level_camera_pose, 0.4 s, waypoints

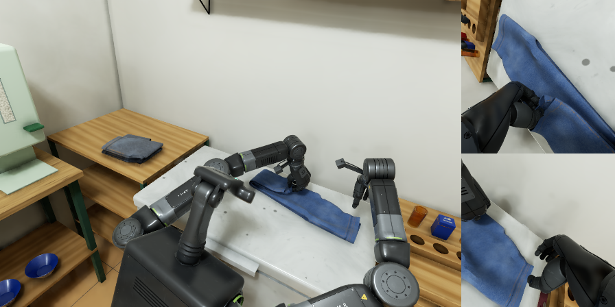R 486 600 722, 0 100 0, 49 0 87, 44, tips 15 18 124, 21 76 125, 4 76 125, -13 77 122, -27 79 110. L 301 684 896, -15 81 56, -72 -48 50, 0, tips 17 -47 122, 21 -60 126, 4 -54 124, -12 -51 122, -27 -53 109. Base. Camera 1577, 3 52 85, 100 -7 0
R621650430500600500549500587044t500500500i500500500m500500500r500500500l500500500 L575671474485581556428452550000t500500500i500500500m500500500r500500500l500500500 B500500500

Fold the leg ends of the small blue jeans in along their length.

R622650431500600500549501587044 L576671473t500497497i499509496m500499500r500493500l500493500
